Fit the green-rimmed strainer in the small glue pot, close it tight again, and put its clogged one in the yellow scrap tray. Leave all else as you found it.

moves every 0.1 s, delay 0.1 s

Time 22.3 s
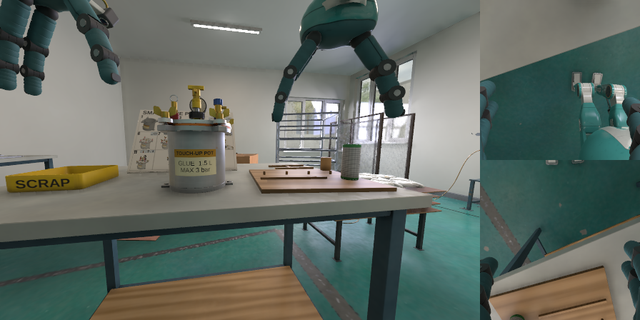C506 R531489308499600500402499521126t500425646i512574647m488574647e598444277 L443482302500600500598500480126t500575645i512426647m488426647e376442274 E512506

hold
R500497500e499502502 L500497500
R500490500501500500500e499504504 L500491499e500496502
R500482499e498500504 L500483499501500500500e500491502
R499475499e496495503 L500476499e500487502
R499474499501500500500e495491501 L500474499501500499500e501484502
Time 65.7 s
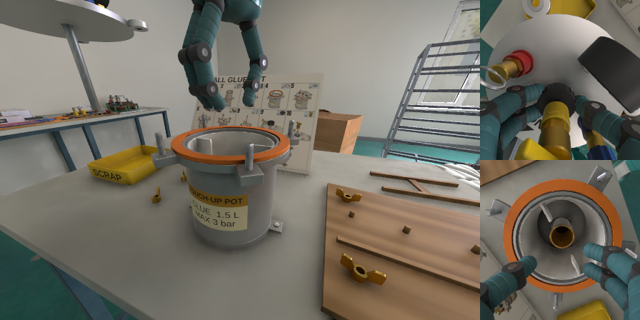C524 R496505309500600500429500430048t500467645i512532647m488532647e561451274 L430472326500600500594500535027t500521645i512477646m488477646e384439273 E513524

L489501503
L497499501
hold
hold
hold
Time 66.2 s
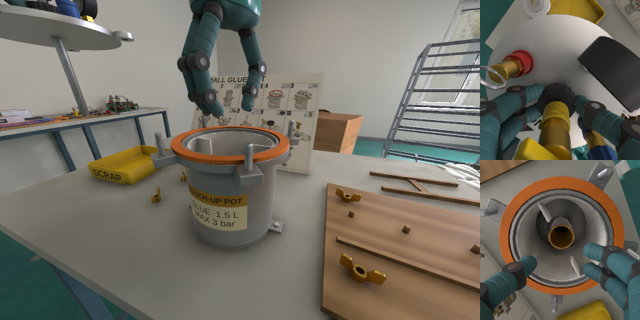C524 R495506309500600500428500430048t500467645i512532647m488532647e561452274 L424475328500600500594500535027t500521645i512477646m488477646e382440271 E513524

hold
L501496499
hold
hold
R500500500
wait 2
R500511499
R500523498e501509502
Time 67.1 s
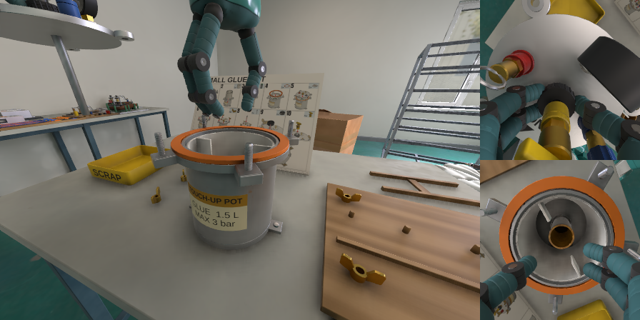C524 R495506309500600500428500430048t500467645i512532647m488532647e561452274 L424474328500600500594500535027t500521645i512477646m488477646e382440271 E513524

R500536498e502516503
R500541499e501520503 Lt500460474i500535482
R500538499
R500527499500499500500
R500515499
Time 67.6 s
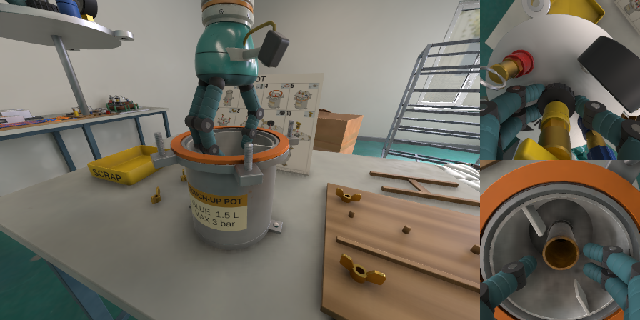C524 R495523309500600500428500430048t500467645i512532647m488532647e562461275 L424474328500600500594500535027t500521644i512477646m488477646e382440271 E513524

hold
hold
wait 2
Rt500504500i500496500m500496500
Ri500495500m500495500
Rt500504500i500495500m500495500
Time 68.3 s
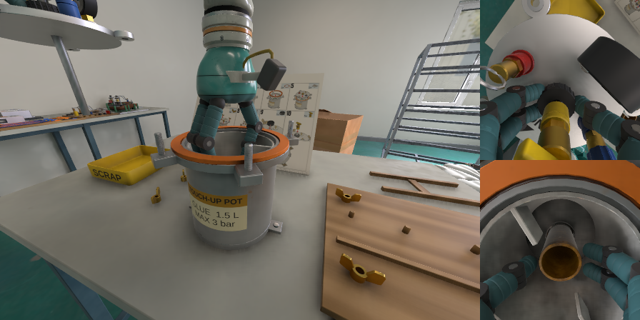C524 R495527309500600500429500430045t500468645i512530647m488531647e561463275 L424475328500600500594500535026t500521644i512477646m488477646e382440271 E513524

Rt500504500i500495500m500495500
Rt500501500i500495500m500495500
Rt500499500i500499500m500495500
Rt500504499i500498499m500498499
Rt500509498i500495499m500496499
Rt500514497i500493498m500494498
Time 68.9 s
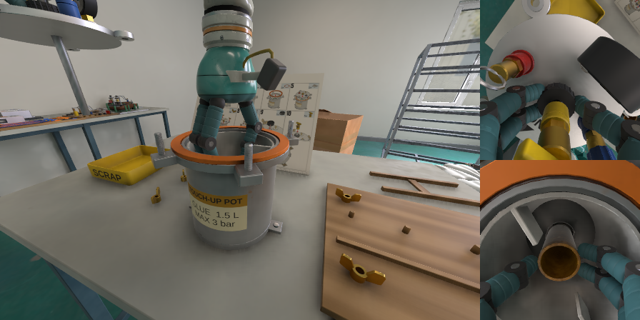C524 R495527309500600500429500430039t500469645i512526647m488525647e561463275 L424475328500600500594500535026t500521644i512477646m488477646e382440271 E513524

Rt500512497i500492498m500493498
R501499499i500491498m500491498
R501492499
R500483500
R500470500
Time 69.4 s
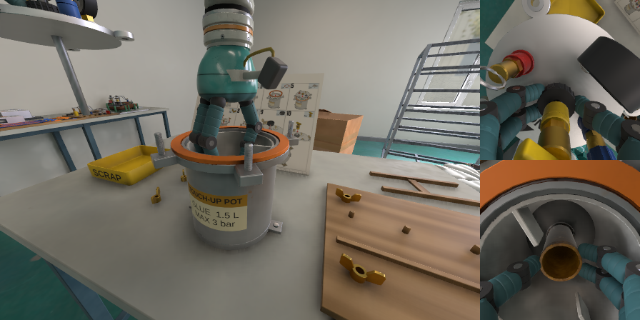C524 R495526309500600500429500430037t500472645i512526647m488526647e562462275 L424475328500600500594500535026t500521644i512477646m488477646e382440271 E513524

R500459500
R500449500e497471496
R500446499e496469494
R501452500500501500500e496475494
R503462502500503500500e496481495
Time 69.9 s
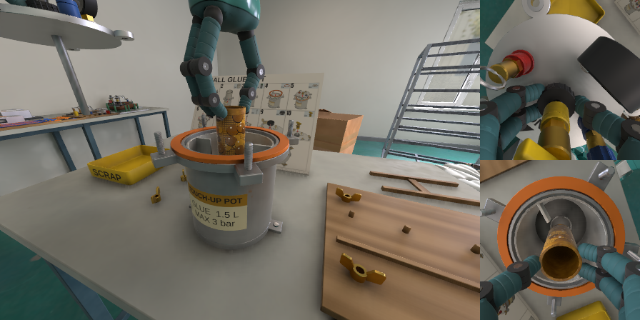C524 R495504309500600500429500430037t500472645i512526647m488526647e561450273 L424474328500600500594500535026t500521644i512477646m488477646e382440272 E513524

R510474507499507500500e500487496
R518480513500513500500
R528486520500520500500 L501497499
R535492526500525500500
R538503528500528500500
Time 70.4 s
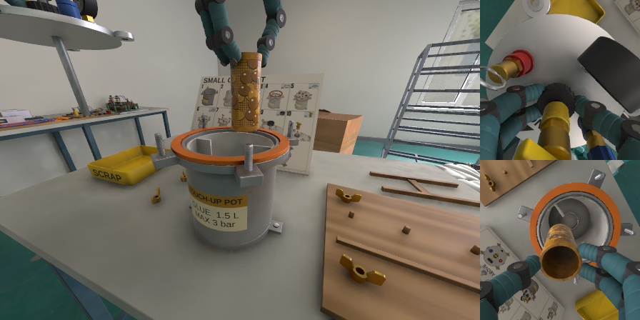C524 R503489314500600500417500444037t500472645i512526647m488526647e562444271 L424475328500600500594500535026t500520644i512477646m488477646e382440271 E513524

R539512528500528499500
R536522526500526499500
R532531524501524500500
R527541520501520500500e511519503
R523549516501516500500e509521504 Lt500460475i500536482
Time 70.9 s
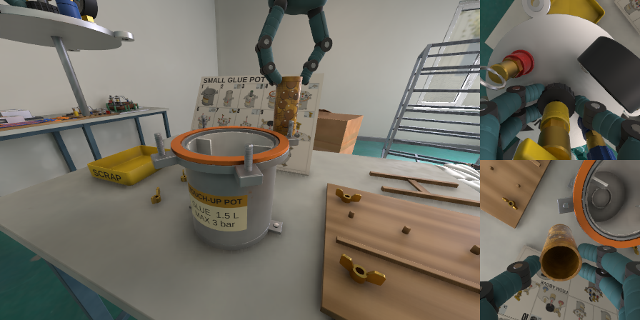C524 R522498329500600500400500490037t500472645i512526647m488526647e568449272 L424475328500600500594500535026t500520644i512477646m488477646e382440271 E513524

R515553510500511500500
R509553506500507500500
R504546503
R502535501501501500500
R501521500
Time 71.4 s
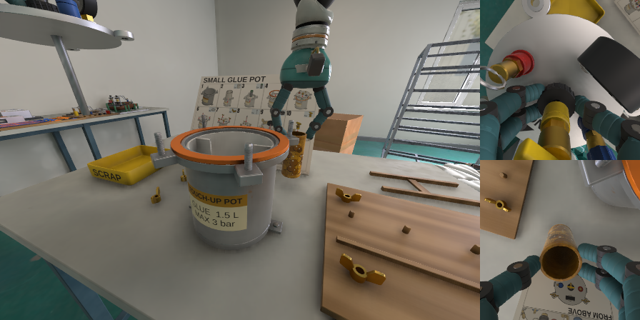C524 R529525335500600499400500510037t500472645i512526647m488526647e571463273 L424475328500600500594500535026t500521644i512477646m488477646e382440271 E513524

R500512499
R499505499
hold
hold
hold
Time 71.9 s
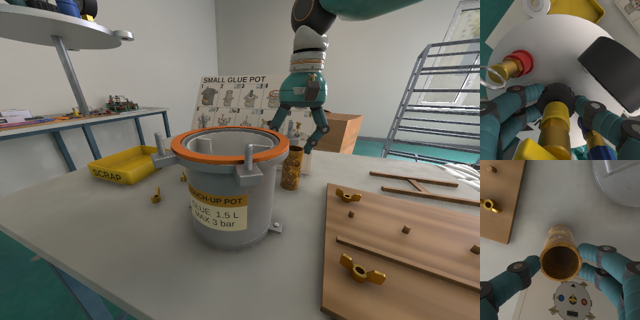C524 R529531335500600500400500510037t500472645i512526647m488526647e572467274 L424475328500600500594500535026t500521644i512477646m488477646e382440271 E513524

hold
R501500500500501500500t500508498i500493498m500493498
Rt500503500i500498500m500498500
R500499500t500499500i500501500m500501500
R500497499t500498500i500502500m500502500
R500490499t500497500i500504500m500503500
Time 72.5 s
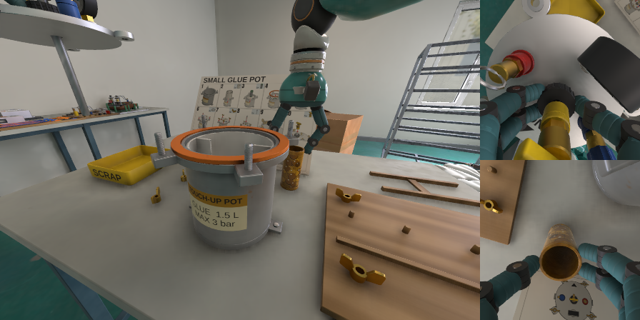C524 R530531335500600500401500511039t500471646i512527647m488527647e572466274 L424475328500600500594500535026t500521644i512477646m488477646e382440271 E513524

R501482499t500496500i500504500m500504500
R503477497500499500500t500489500i500512500m500512500e504484498
R507477493500497500500
R514479484500494500500
R522481475500490500500
